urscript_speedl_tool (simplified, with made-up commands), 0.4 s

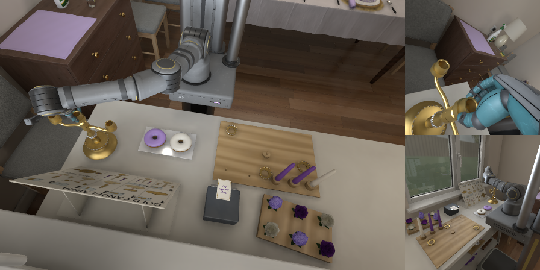R -408 596 426, 1 100 0, -35 0 94, 27, tips 14 19 105, 19 58 106, 3 60 105. Base. Camera 1597, 4 86 52, 100 -5 0

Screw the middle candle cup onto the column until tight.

speedl(in_tool([-0.003, -0.001, 0.001, 0.00, -0.01, -1.51]), a=5)
rq_move(131)
set_thumb([-0.001, -0.013, 0.000])
set_index([-0.001, 0.019, 0.000])
set_middle([0.000, 0.011, 0.000])
set_base([0.000, 0.000, 0.000])
